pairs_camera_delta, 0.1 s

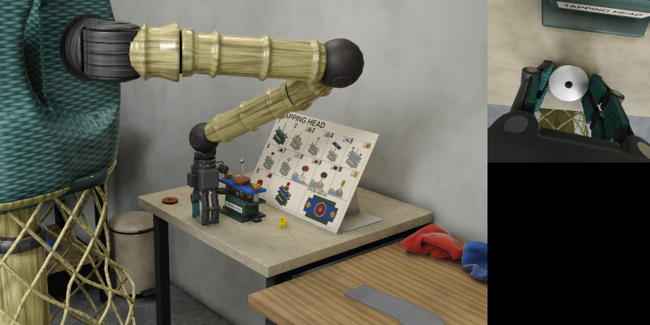R -111 152 1953, 0 96 28, 45 25 -86, 56. Base. Camera 708, 1 -96 -28

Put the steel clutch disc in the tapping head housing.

position x=+1 y=-9 z=-2 grip=-10 | base forward=+0 left=+0 turn_left=+0.0
